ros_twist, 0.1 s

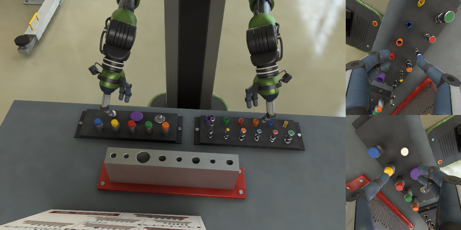R 437 -231 105, 0 0 -100, -91 41 0, 55, tips 0 -36 146, 12 35 147, -12 35 147. L 434 215 107, 0 0 -100, 91 41 0, 50, tips 0 34 145, 12 -33 147, -12 -33 147. Base. Camera 1093 -9 861, -64 -4 -77, -7 100 0

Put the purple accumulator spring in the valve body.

right_twist: {linear: {x: 0.000, y: 0.000, z: 0.000}, angular: {x: 0.00, y: 0.00, z: 0.00}}
right_gripper: {position: 0.055}
right_thumb: {thumb_x: 0.000, thumb_y: 0.000, thumb_z: 0.000}
right_index: {index_x: 0.000, index_y: 0.000, index_z: 0.000}
right_middle: {middle_x: 0.000, middle_y: 0.000, middle_z: 0.000}
left_twist: {linear: {x: -0.026, y: -0.224, z: -0.034}, angular: {x: 0.00, y: 0.00, z: 0.00}}
left_gripper: {position: 0.043}
left_thumb: {thumb_x: 0.000, thumb_y: -0.010, thumb_z: -0.010}
left_index: {index_x: 0.000, index_y: 0.003, index_z: -0.009}
left_middle: {middle_x: 0.000, middle_y: 0.003, middle_z: -0.009}
cmd_vel: {linear: {x: 0.000, y: 0.000}, angular: {z: 0.00}}
